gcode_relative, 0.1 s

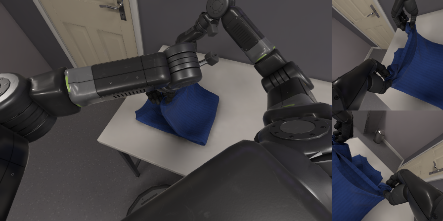R 470 -390 1022, -7 -7 -99, 67 73 -10, 3, tips 16 41 122, 20 60 125, 4 59 125, -12 55 122, -28 57 109. L 334 -212 1021, -10 0 -99, -99 1 10, 2, tips 16 -42 123, 21 -58 125, 4 -59 125, -13 -54 122, -27 -55 110. Base. Head -31 54. Camera 59 -42 1424, 49 -30 -82, -52 -85 0

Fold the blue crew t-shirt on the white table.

T1 G91 G1 X3.1 Y2.5 Z-4.4 A-0.2 B0.1 C0.0 S0.0
T2 G91 G1 X3.3 Y2.5 Z-4.2 A0.0 B0.0 C0.5 S0.0
